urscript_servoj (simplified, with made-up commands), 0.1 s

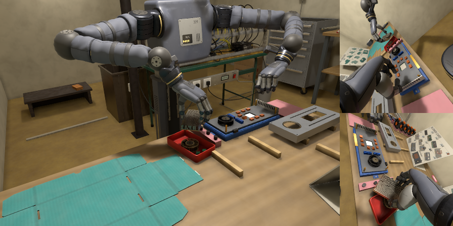R joints 75 73 -86 119 80 -47 4, 471 -245 104, -1 0 -100, 73 69 -1, 52, tips 15 12 125, 21 78 125, 4 79 125, -12 79 121, -28 75 109. L joints 82 53 -95 108 110 -45 -51, 469 110 98, 10 -11 -99, 3 99 -11, 8, tips 18 -31 106, 18 -63 108, 6 -43 74, -10 -40 66, -21 -39 60. Torso joints 718. Base. Camera 1061 -686 468, -78 46 -43, 53 85 -4
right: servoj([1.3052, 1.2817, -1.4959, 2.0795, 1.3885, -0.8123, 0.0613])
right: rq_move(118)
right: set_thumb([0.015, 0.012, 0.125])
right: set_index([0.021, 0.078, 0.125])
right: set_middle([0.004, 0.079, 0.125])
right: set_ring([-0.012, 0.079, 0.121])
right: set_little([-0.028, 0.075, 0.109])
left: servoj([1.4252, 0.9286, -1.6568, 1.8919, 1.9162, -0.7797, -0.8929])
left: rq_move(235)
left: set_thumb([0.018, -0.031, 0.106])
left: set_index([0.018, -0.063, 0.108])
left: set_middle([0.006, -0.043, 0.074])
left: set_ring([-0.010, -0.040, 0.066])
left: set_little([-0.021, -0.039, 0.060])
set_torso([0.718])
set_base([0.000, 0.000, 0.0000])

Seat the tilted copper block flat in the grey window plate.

right: servoj([1.3063, 1.3157, -1.4822, 1.9894, 1.6379, -0.8231, -0.3255])
right: rq_move(157)
right: set_thumb([0.016, 0.051, 0.115])
right: set_index([0.020, 0.058, 0.120])
right: set_middle([0.004, 0.066, 0.121])
right: set_ring([-0.012, 0.073, 0.121])
right: set_little([-0.028, 0.074, 0.109])
left: servoj([1.4159, 0.8148, -1.7010, 1.9026, 1.7933, -0.6195, -0.7657])
left: rq_move(236)
left: set_thumb([0.018, -0.030, 0.106])
left: set_index([0.018, -0.062, 0.108])
left: set_middle([0.006, -0.043, 0.075])
left: set_ring([-0.011, -0.040, 0.066])
left: set_little([-0.021, -0.039, 0.059])
